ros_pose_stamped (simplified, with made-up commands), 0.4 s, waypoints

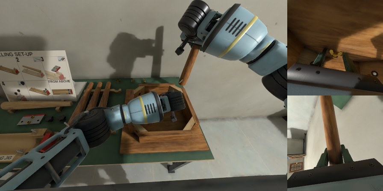R 713 -292 302, 54 -54 -65, 71 71 0, 37. L 585 -145 34, 62 -3 -79, 7 100 2, 52. Base. Camera 209 -4 518, 66 -3 -75, -5 -100 0
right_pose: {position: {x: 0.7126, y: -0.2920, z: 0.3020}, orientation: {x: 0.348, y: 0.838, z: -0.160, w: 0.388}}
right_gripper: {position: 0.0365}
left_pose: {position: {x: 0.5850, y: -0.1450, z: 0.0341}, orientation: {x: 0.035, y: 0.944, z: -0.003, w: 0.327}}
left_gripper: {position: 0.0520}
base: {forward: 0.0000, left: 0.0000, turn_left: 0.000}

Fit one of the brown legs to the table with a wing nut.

right_pose: {position: {x: 0.7123, y: -0.2918, z: 0.3031}, orientation: {x: 0.352, y: 0.836, z: -0.162, w: 0.388}}
right_gripper: {position: 0.0267}
left_pose: {position: {x: 0.5851, y: -0.1450, z: 0.0351}, orientation: {x: 0.037, y: 0.944, z: -0.004, w: 0.328}}
left_gripper: {position: 0.0329}
base: {forward: -0.0001, left: 0.0005, turn_left: 0.000}
